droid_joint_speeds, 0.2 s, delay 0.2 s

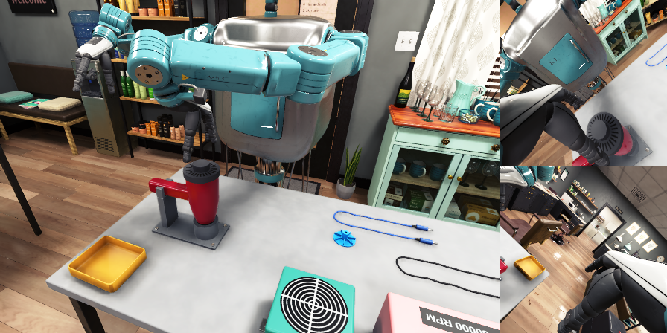R joints 43 76 -17 130 68 -69 32, 457 -310 347, 25 7 -97, 93 25 26, 72, tips 15 -12 123, 16 105 124, 6 44 74. L joints 91 4 -77 54 114 -114 -109, 453 41 263, 0 0 -100, 98 22 0, 96, tips 15 11 123, 24 -102 125, 6 -104 125. Torso joints 362. Base. Camera 873 420 518, -75 -44 -48, -51 86 1

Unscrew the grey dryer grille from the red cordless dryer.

[0.00, 0.00, 0.00, -0.01, 0.01, 0.00, -0.01, 0.26, 0.000, 0.000, 0.000, 0.000, 0.000, 0.000, 0.000, 0.000, 0.000, 0.05, -0.16, -0.34, -0.13, 0.06, 0.00, -0.50, 0.00, 0.000, 0.000, 0.000, 0.000, 0.000, 0.000, 0.000, 0.000, 0.000, -0.002, 0.000, 0.000, 0.00]
